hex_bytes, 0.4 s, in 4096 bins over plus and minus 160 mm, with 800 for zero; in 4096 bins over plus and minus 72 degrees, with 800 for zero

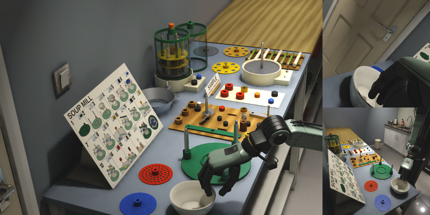R 109 980 1210, -24 97 0, -97 -24 0, 21, tips 20 36 149, 31 76 150, 8 76 150, -14 48 79. Base. Camera 1059, -3 49 87, 100 6 0

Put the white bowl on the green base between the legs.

8087F19068048027F3F168028308008017B48018007C0801800800800800800800
